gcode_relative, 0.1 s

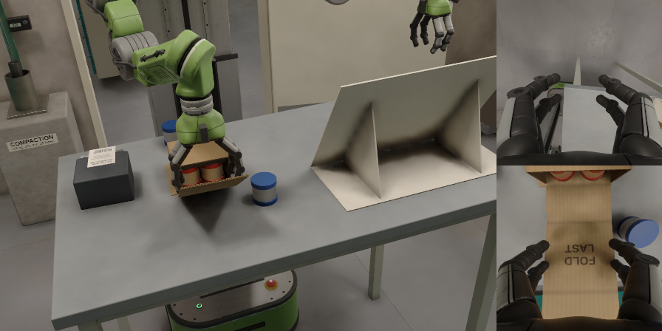R 480 -100 97, 3 0 -100, 7 100 0, 90, tips 18 -53 147, 18 53 147, -18 60 145, -18 -60 145. L 120 676 140, 0 0 -100, 100 7 0, 57, tips 19 36 146, 18 -36 146, -18 -37 146, -18 37 146. Base. Camera 1331 -252 635, -82 23 -52, 31 95 -8

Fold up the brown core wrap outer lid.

T1 G91 G1 X-10.0 Y0.6 Z8.3 A-0.2 B-2.9 C0.0 S90.0
T1 M100 (middle) 0.0 -1.5 0.0
T1 M100 (ring) 0.0 1.0 -0.3
T2 G91 G1 X0.0 Y0.0 Z0.0 A0.0 B0.0 C0.0 S56.7
